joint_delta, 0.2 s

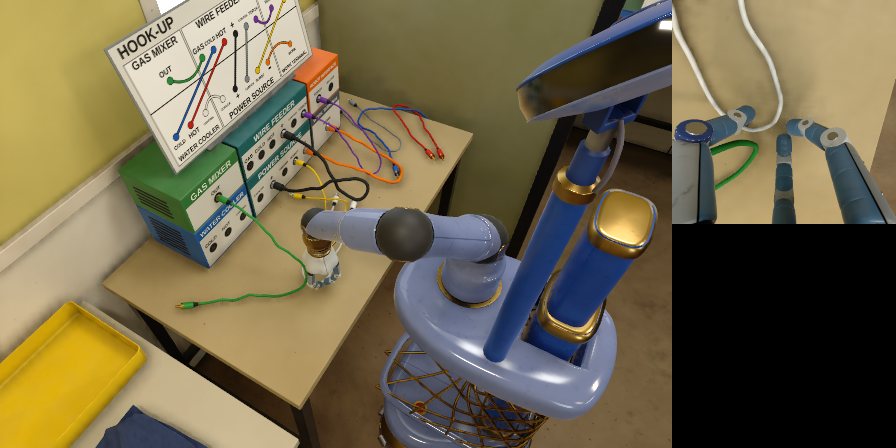R joints -76 46 -63 124 -122 -46 11, 407 152 831, 4 -3 -100, -81 58 -5, 29, tips 0 -44 147, 10 6 147, -10 6 147. Torso joints 499. Base. Camera -35 719 1911, 36 -53 -76, -85 -52 -4

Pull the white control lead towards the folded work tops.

R517515528503529519475500t500500500i500501500m501499500
